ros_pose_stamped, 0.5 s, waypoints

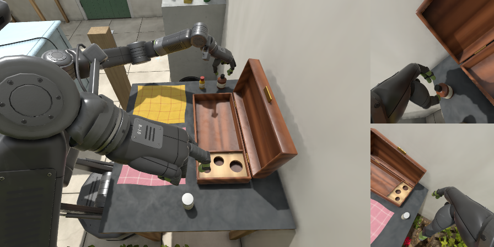R 479 -219 357, 0 0 -100, 100 0 0, 96, tips 15 -12 123, 24 105 124, 6 106 125, -10 40 66, -22 38 60. L 685 359 92, 7 7 -99, -100 0 -7, 41, tips 15 -18 124, 24 -75 126, 6 -75 125, -10 -40 66, -21 -39 60. Base. Camera 518 -359 670, -2 59 -81, 100 -1 -4
right_pose: {position: {x: 0.4786, y: -0.2193, z: 0.3573}, orientation: {x: -0.707, y: -0.707, z: 0.001, w: 0.001}}
right_gripper: {position: 0.0960}
right_thumb: {thumb_x: 0.0151, thumb_y: -0.0123, thumb_z: 0.1230}
right_index: {index_x: 0.0239, index_y: 0.1054, index_z: 0.1244}
right_middle: {middle_x: 0.0059, middle_y: 0.1062, middle_z: 0.1253}
right_ring: {ring_x: -0.0102, ring_y: 0.0402, ring_z: 0.0663}
right_little: {little_x: -0.0217, little_y: 0.0385, little_z: 0.0601}
left_pose: {position: {x: 0.6855, y: 0.3588, z: 0.0918}, orientation: {x: -0.709, y: 0.704, z: 0.002, w: 0.050}}
left_gripper: {position: 0.0414}
left_thumb: {thumb_x: 0.0151, thumb_y: -0.0184, thumb_z: 0.1243}
left_index: {index_x: 0.0236, index_y: -0.0749, index_z: 0.1255}
left_middle: {middle_x: 0.0058, middle_y: -0.0746, middle_z: 0.1253}
left_ring: {ring_x: -0.0099, ring_y: -0.0403, ring_z: 0.0659}
left_little: {little_x: -0.0213, little_y: -0.0392, little_z: 0.0597}
base: {forward: 0.0000, left: 0.0000, turn_left: 0.000}

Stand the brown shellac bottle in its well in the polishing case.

right_pose: {position: {x: 0.4787, y: -0.2189, z: 0.3574}, orientation: {x: -0.707, y: -0.707, z: 0.001, w: 0.001}}
right_thumb: {thumb_x: 0.0149, thumb_y: -0.0119, thumb_z: 0.1231}
right_index: {index_x: 0.0235, index_y: 0.1055, index_z: 0.1243}
right_middle: {middle_x: 0.0055, middle_y: 0.1062, middle_z: 0.1253}
right_ring: {ring_x: -0.0104, ring_y: 0.0406, ring_z: 0.0664}
right_little: {little_x: -0.0214, little_y: 0.0385, little_z: 0.0601}
left_pose: {position: {x: 0.6862, y: 0.3585, z: 0.0718}, orientation: {x: -0.709, y: 0.703, z: 0.001, w: 0.050}}
left_gripper: {position: 0.0416}
left_thumb: {thumb_x: 0.0152, thumb_y: -0.0181, thumb_z: 0.1243}
left_index: {index_x: 0.0237, index_y: -0.0746, index_z: 0.1256}
left_middle: {middle_x: 0.0058, middle_y: -0.0748, middle_z: 0.1253}
left_ring: {ring_x: -0.0097, ring_y: -0.0403, ring_z: 0.0664}
left_little: {little_x: -0.0206, little_y: -0.0387, little_z: 0.0600}
base: {forward: 0.0001, left: 0.0001, turn_left: 0.000}
